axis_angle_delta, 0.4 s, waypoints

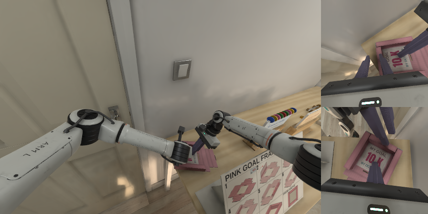R 542 -99 19, -17 37 -91, 90 43 0, 0. L 526 10 46, 56 8 -82, 8 -100 -5, 36. Base. Camera 153 15 610, 79 14 -60, 17 -99 0

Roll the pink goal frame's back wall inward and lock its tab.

right position: 0.1 -0.1 2.6; rotation: -0.20 0.09 -0.98 13.9; gripper: 3.1
left position: 0.0 -0.7 1.3; rotation: -0.08 -0.03 -1.00 8.0; gripper: 0.5
base: 0.0 0.0 0.0
